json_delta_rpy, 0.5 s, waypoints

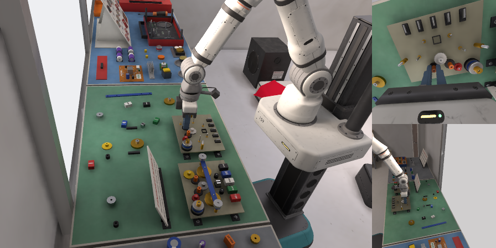R 473 -91 47, -1 0 -100, 31 95 0, 11. Base. Camera 852 659 730, -35 -69 -63, -92 37 10

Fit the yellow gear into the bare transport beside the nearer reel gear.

{"arm": {"position": {"x": 0.1, "y": 0.0, "z": -1.8}, "grip": 0.23}, "base": {"forward": -0.1, "left": 0.0, "turn_left": 0.0}}
